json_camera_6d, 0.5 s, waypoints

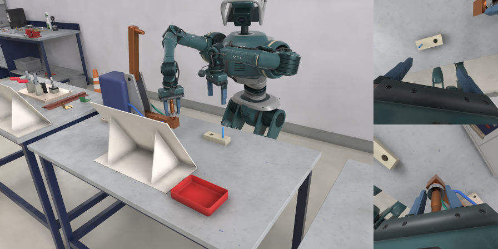R -66 -58 1465, 6 90 44, -93 21 -30, 46. L 137 -122 1407, 6 89 45, -42 -38 82, 110. Base. Camera 710, -6 -90 -44
{"right": {"position": [-0.066, -0.058, 1.465], "rotation": [0.360, 0.388, -0.848, -0.931, 0.209, -0.299], "gripper": 0.046}, "left": {"position": [0.137, -0.122, 1.407], "rotation": [-0.906, 0.237, -0.349, -0.418, -0.383, 0.824], "gripper": 0.110}, "base": [0.000, 0.000, 0.000]}

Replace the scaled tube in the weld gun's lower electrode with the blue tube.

{"right": {"position": [-0.067, -0.058, 1.465], "rotation": [0.679, 0.283, -0.677, -0.731, 0.337, -0.593], "gripper": 0.006}, "left": {"position": [0.137, -0.122, 1.407], "rotation": [-0.906, 0.238, -0.349, -0.418, -0.383, 0.824], "gripper": 0.110}, "base": [0.000, 0.000, 0.000]}
